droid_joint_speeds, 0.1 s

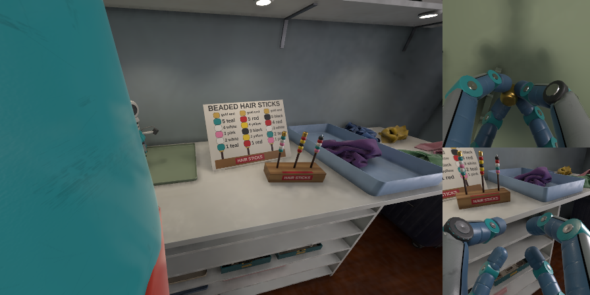R joints -10 21 -56 107 -101 -24 -120, 319 -28 141, 85 53 0, 38 -61 -70, 30, tips 0 -22 123, 22 0 123, 0 21 123, -22 0 123. L joints -31 62 17 68 -106 69 -86, 112 750 57, 0 1 -100, 68 -73 -1, 10, tips 0 7 122, 15 0 123, 0 -16 122, -8 0 122. Torso joints 562. Base. Head 58 28. Camera 124 78 404, 47 75 -47, 85 -53 0

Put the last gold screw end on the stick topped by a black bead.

[-0.02, -0.01, 0.02, 0.03, 0.03, 0.03, -0.05, 0.77, 0.000, 0.000, 0.000, 0.000, 0.000, 0.000, 0.000, 0.000, 0.000, 0.000, 0.000, 0.000, -0.41, 0.16, 0.57, 0.67, 0.05, 0.42, 0.73, 1.00, 0.000, 0.000, 0.000, 0.000, 0.000, 0.000, 0.000, 0.000, 0.000, 0.000, 0.000, 0.000, -0.007, 0.000, 0.000, 0.00, 0.00, 0.00]
